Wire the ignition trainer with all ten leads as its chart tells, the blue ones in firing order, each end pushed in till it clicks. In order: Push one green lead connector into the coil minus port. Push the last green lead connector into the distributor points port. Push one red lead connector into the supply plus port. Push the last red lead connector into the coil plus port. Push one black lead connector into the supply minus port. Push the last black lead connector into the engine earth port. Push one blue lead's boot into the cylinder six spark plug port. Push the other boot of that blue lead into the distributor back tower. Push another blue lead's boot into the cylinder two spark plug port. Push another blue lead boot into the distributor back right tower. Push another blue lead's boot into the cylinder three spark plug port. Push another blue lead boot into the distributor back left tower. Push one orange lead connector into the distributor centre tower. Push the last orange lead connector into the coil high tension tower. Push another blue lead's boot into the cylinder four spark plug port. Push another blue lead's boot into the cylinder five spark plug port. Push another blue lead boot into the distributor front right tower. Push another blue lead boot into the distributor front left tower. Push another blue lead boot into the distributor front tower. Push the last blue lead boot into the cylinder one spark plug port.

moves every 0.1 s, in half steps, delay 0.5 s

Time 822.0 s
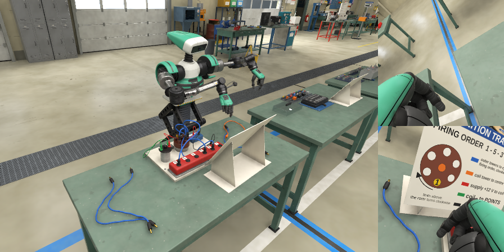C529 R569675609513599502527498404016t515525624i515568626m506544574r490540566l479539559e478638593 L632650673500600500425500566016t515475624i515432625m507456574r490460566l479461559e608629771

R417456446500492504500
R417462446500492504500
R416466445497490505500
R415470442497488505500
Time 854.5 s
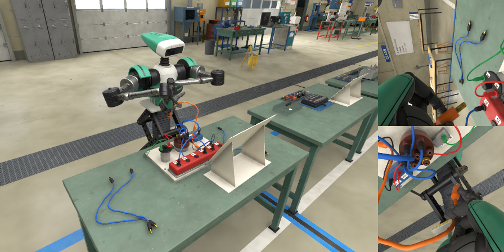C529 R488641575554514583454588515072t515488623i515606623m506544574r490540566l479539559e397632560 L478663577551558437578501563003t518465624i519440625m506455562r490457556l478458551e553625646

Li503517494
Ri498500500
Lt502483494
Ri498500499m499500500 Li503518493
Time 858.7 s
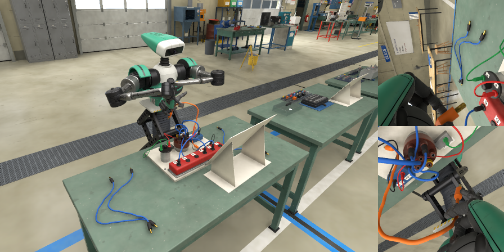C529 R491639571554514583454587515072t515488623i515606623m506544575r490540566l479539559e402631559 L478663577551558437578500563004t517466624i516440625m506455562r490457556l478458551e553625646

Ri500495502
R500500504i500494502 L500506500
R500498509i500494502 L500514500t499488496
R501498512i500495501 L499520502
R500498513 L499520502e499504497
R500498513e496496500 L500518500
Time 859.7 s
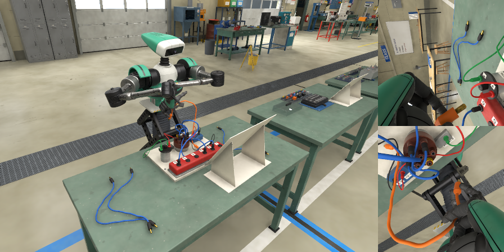C529 R492639573554514583454588515067t515488623i515596626m506544575r490540566l479539559e401632559 L478667577551558437578500563004t516466624i516440625m506455562r490457556l478458551e552626646

R500506509 L500522500
R500506509 L500522500
R499506511i500501500 L500524500
R501506512i500504499 L500522500
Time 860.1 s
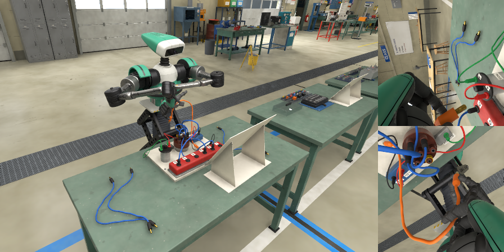C529 R492640575554514583454588515067t515488623i515596626m506544575r490540566l479539559e400631560 L478672577551558437578500563004t516466624i516440625m506455562r490457556l478458551e552628645

R500506509i500503499 L499522502
R499504506i500506499 L499514502
Ri500506499
Ri500505499
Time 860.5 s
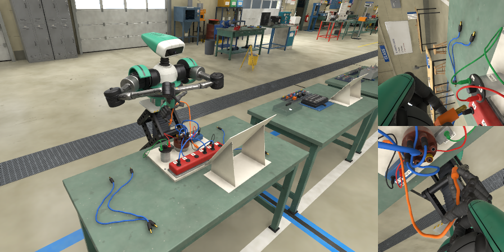C529 R492641577554514583454588515067t515488623i515596626m506544575r490540566l479539559e400632560 L478677577551558437578500563004t516466624i516440625m506455562r490457556l478458551e552631645

hold
hold
hold
hold
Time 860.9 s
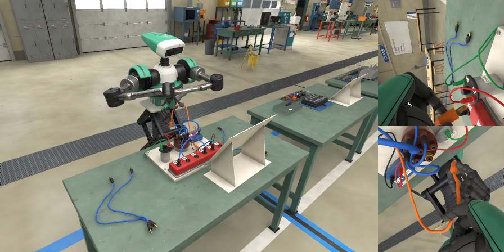C529 R492642579554514583454588515071t515488623i515603625m506544575r490540566l479539559e399632560 L478680577551558437578500563004t516466624i516440625m506455562r490457556l478458551e552633645

hold
hold
hold
hold
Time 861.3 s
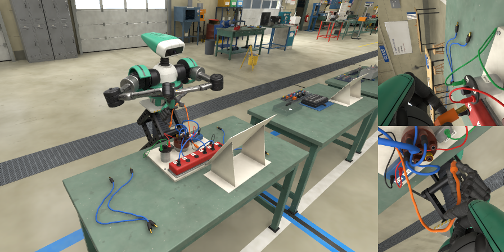C529 R492642579554514583454588515072t515488623i516605624m506544575r490540566l479539559e399632560 L478680577551558437578500563004t516466624i516440625m506455562r490457556l478458551e552633645

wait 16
R502502501 L500502500
R503504499 L501506498
R502508496 L502508496
R502510496 L504510497
R502510496 L503510499
R502508496 L503510499
R502508496 L504510497t502488497
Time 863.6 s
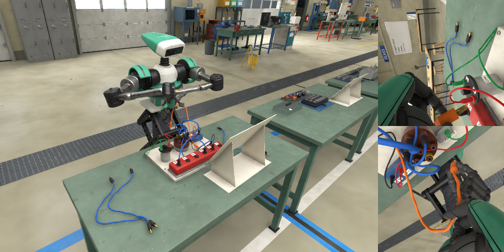C529 R492642579554514583454588515072t515488623i516605624m506544575r490540566l479539559e399632560 L478680577551558437578500563004t516466624i516440625m506455562r490457556l478458551e552633645

R504510497 L504510497500498500500
R504510497 L504510497
R503510495 L503510499
R503510495 L503510499
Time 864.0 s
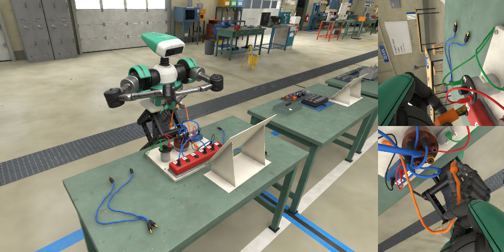C529 R492645578554514583454587515072t515488623i516605624m506544575r490540566l479539559e400633560 L478682576551558437578500563004t516466624i516440625m506455562r490457556l478458551e552635645

R502510496 L503510499
R502508496 L504510497
R505506498 L505508498e502496501
R508504502 L509504500t500488496
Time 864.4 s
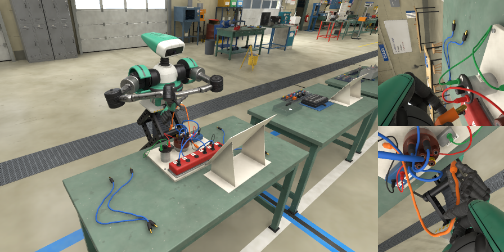C529 R493647577554514583454588515072t515488623i516605624m506544575r490540566l479539559e400633560 L479685575552558437577500564004t517466625i516440625m506455562r490457556l478458551e552636645

R510502502 L510500502
R512502503 L512500503
R512502503 L513502501
R511502501 L511502501t499487496i502514496
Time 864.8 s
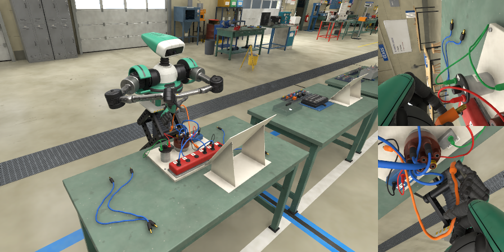C529 R493649576554514583454587515072t515488623i516605624m506544575r490540566l479539559e401634560 L480687575552558437577500564004t517466625i516440625m506455562r490457556l478458551e552637646

R511502501 L510502502
R510500502 L512502503
R512500503 L513502501
R512502503 L513502501
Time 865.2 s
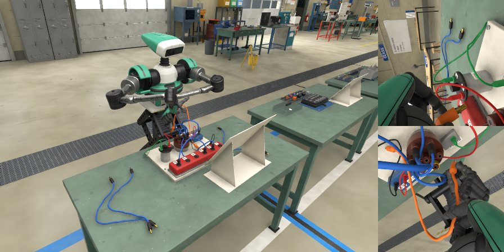C529 R495649576554514583454587515072t515488623i516605624m506544575r490540566l479539559e402634559 L482687575552558437577500564004t517466624i516440625m506455562r490457556l478458551e553636647

R512502503 L513502501
R511502501 L513502501
R513500501 L513502501
R513500501 L513500501
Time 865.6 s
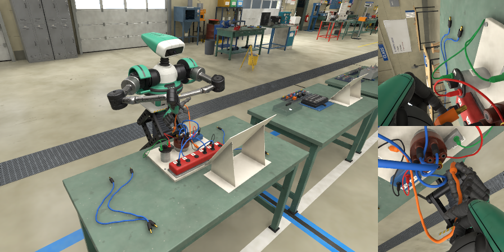C529 R498650576554514583454587515072t515488623i516605624m506544575r490540566l479539559e405635559 L484688576551558437577500564003t516466624i516440626m506455562r490457556l478458551e555636649

R513500501 L513500501
R513500501 L513502501t501486496i502516495
R513500501 L513502500t501482494i503519493
R511502501 L513502501t502480492i504522491
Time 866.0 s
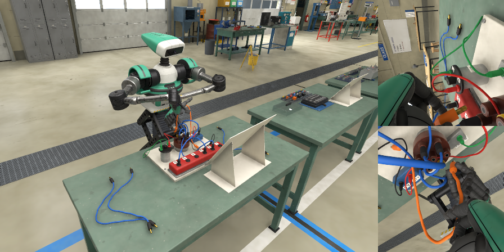C529 R500650577554514583454587515072t515488623i516605624m506544575r490540566l479539559e406635558 L486688576552558437577500564003t516465624i516440626m506455562r490457556l478458551e557636650

R511502501 L513500501t502477491i505526489
R512500503 L513500501t502480492i504523491
R512500503 L513502500t502476490i505527488
R513500501 L513502501t503473489i506529487
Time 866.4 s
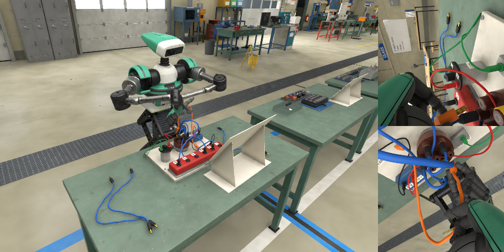C529 R503651577554514583454587515072t515488623i516605624m506544575r490540566l479539559e410635558 L489689576552558437577500564003t515465624i515440626m506455562r490457556l478458551e559636652

R513500501 L514502502t503472488i506530486
R513500501 L514500502
R513500501 L513500500e506490507
R513500501 L513500500
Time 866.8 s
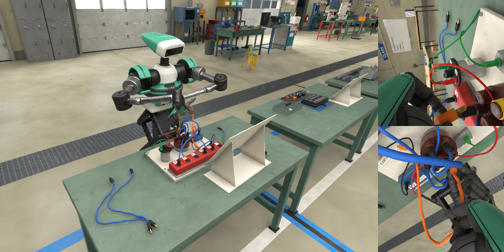C529 R505651577554514583454587515072t515488623i516605624m506544575r490540566l479539559e412635558 L491689576551558437577500564002t515464624i515440626m506455562r490457556l478458551e560636654

R511502501 L513500500
R513502501 L513500501
R510500502 L513500501
R505500503
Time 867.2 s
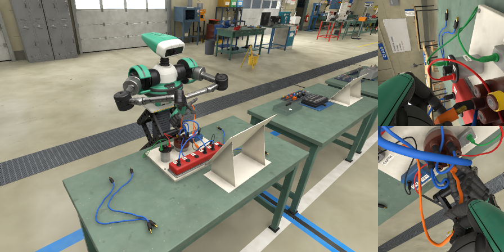C529 R508651577554514583454587515072t515488623i516605624m506544575r490540566l479539559e414635558 L494689577551558437577500564002t516464624i515440626m506455562r490457556l478458551e562635656

R502500501
hold
hold
hold
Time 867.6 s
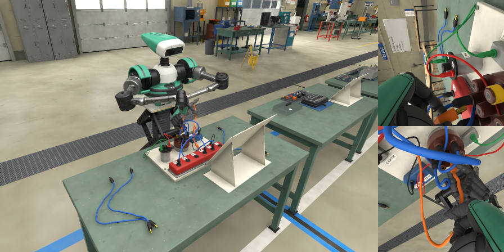C529 R510652578554514583454587515072t515488623i516605624m506544575r490540566l479539559e416635558 L496690577551559437577500564002t516464624i515440626m506455562r490457556l478458551e563634658

hold
hold
hold
hold
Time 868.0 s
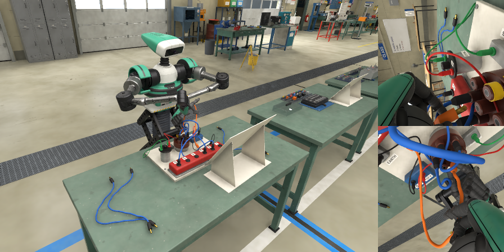C529 R511652578554514583454587515072t515488623i516605624m506544575r490540566l479539559e416635558 L497690577551559437577500564002t516464624i515440626m506455562r490457556l478458551e563634658

hold
hold
hold
hold
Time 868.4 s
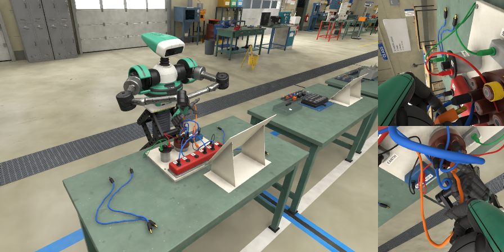C529 R511652578554514583454587515072t515488623i516605624m506544575r490540566l479539559e416635558 L497690577551559437577500564002t516464624i515440626m506455562r490457556l478458551e563634658

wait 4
L502500501499498497500
L500502500499492493500
L498506499497484488500
L497508501496478485500t502475490i505528488
L496510503496476485500t501483494i503520493
L496508503496476485500t501487496i503516495
L499508502498478486500
L499504502498488490500i503517494
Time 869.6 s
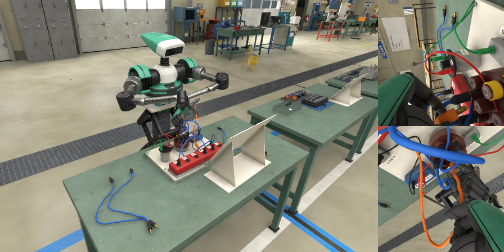C529 R511652578554514583454587515072t515488623i516605624m506544575r490540566l479539559e416635558 L497690577556556439575498567002t516464624i515440626m506455562r490457556l478458551e561636655

hold
hold
hold
L500500500
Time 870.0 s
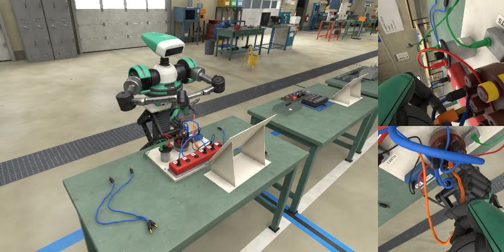C529 R511652578554514583454587515072t515488623i516605624m506544575r490540566l479539559e416635558 L497692577572547448562492578003t515464624i516439626m506455562r490457556l478458551e552640647

hold
hold
hold
hold
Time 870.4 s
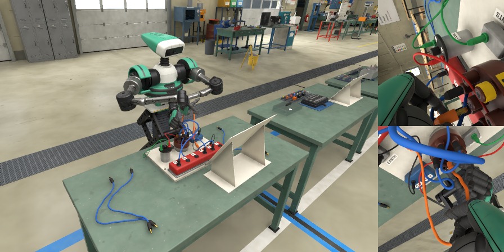C529 R511652578554514583454587515072t515488623i516605624m506544575r490540566l479539559e416635558 L497692578575544451559491581003t515465625i516440626m506455562r490457556l478458551e551640646

L500502500497500501500
L500504500496500505500
L498506499496500505500
L500506500496500503500
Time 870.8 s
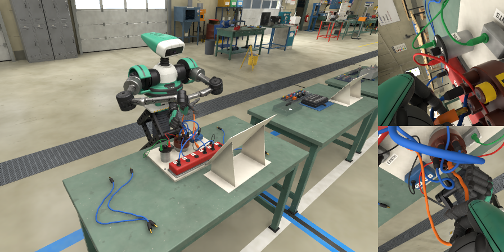C529 R511652578554514583454587515072t515488623i516605624m506544575r490540566l479539559e416635558 L497692578575544451559491580003t515465625i516440626m506455562r490457556l478458551e551640646

L500506500497500501500
L503506499
L502508501
L502508501
L499506502
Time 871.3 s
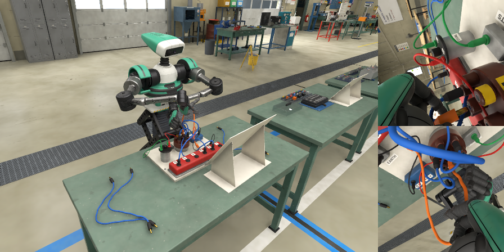C529 R511652578554514583454587515072t515488623i516605624m506544575r490540566l479539559e416635558 L496693578574545449559495581003t515465625i516440626m506455562r490457556l478458551e551642646

L498502504
L498502504t502484495i503517494
L498502504t502481493i503520492
L498504504t503478492i504523491
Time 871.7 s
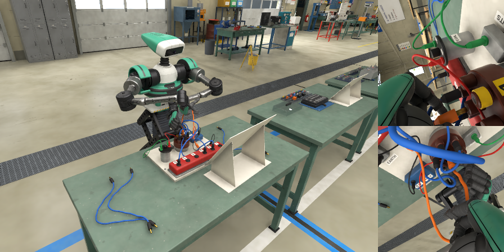C529 R511652578554514583454587515072t515488623i516605624m506544575r490540566l479539559e416635558 L496694578574544449559495581003t515465625i516440626m506455562r490457556l478458551e551643646

L499506502t503476490i505526489
L500508500t504473489i505528487e497498496
L501510503t504471487i504531485
L501508503
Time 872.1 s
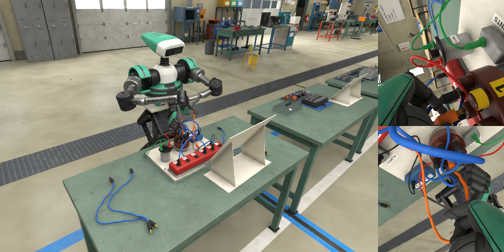C529 R511652578554514583454587515072t515488623i516605624m506544575r490540566l479539559e416635558 L496695578574544449559495581003t514465625i516440626m506455562r490457556l478458551e551643646

L501510503
L504510502
L500500500500500500500
L502498501502500501500
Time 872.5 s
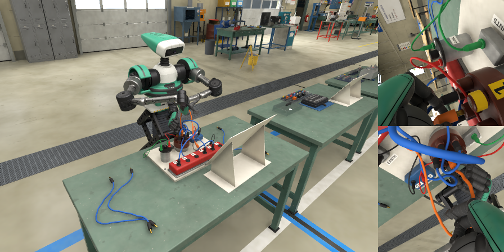C529 R511652578554514583454587515072t515488623i516605624m506544575r490540566l479539559e416636558 L496696578574544449559496581002t513464624i515440626m506455562r490457556l478458551e550643645

hold
hold
hold
hold
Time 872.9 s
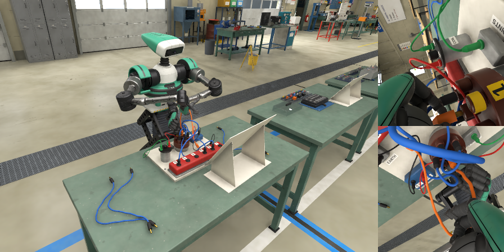C529 R511652578554514583454587515072t515488623i516605624m506544575r490540566l479539559e416636558 L496696578574544448559496581002t512464624i515440626m506455562r490457556l478458551e550643645

Lt505474489i506529487
L502500505496500505500t504478492i505525490
L503498508489498508500t504481493i504522492
L502500505492494507500t503483494i503520493
L499502502496492503500t502485495i503519494
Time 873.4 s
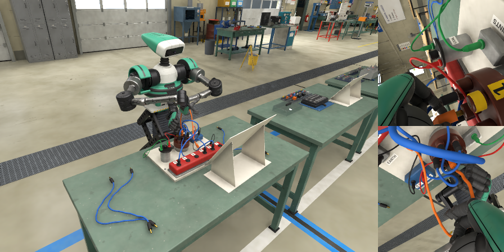C529 R511652578554514583454587515072t515488623i516605624m506544575r490540566l479539559e416636558 L496696578573544449559496581002t513464624i515440626m506455562r490457556l478458551e551643646

L500504500500498500500t502486495i503518494
L501506503500506500500t503486496i503517494
L503506504500512500500t503487496
L503506504500512500500e516504517
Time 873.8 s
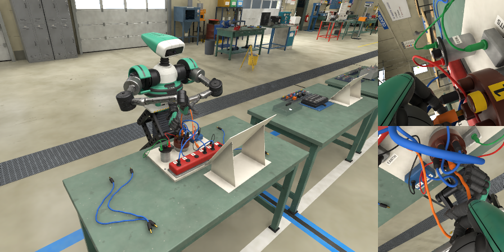C529 R511652578554514583454587515072t515488623i516605624m506544575r490540566l479539559e416636558 L496695579573545448557502582002t514464624i515439626m506455562r490457556l478458551e551645647

L502506501502504501500t503487496i503516495e507518512
L501508498502494501500e496526505
Lt503488496e493522501
L502506501500496500500i502516495
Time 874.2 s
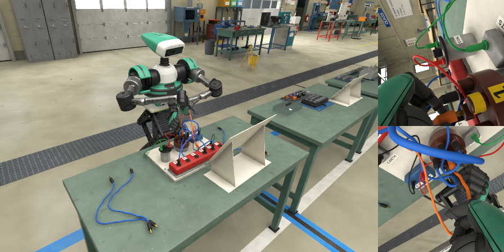C529 R511652578554514583454587515072t515488623i516605624m506544575r490540566l479539559e416636558 L496696579571544446560503580003t513465624i515439626m506455562r490457556l478458551e552644647

hold
L502504501
hold
hold
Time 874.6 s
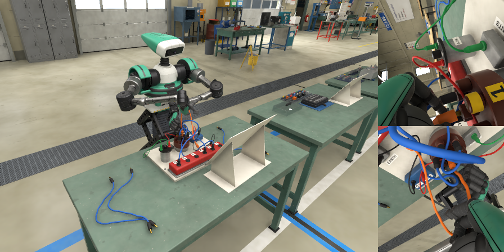C529 R511652578554514583454587515072t515488623i516605624m506544575r490540566l479539559e416636558 L496697579571545446559503581003t513464624i516439627m506455562r490457556l478458551e552648649

Lt504481493i504523491m500501502r500500501l500500501
Lt506469486i507534483r500501502
L502504501503504499500t507463481i509540478m500500501r500500501
L504506502503510499500
L505508503500514500500m500499499r500500499l501500499
L505508503500516500500
L505510504500516500500
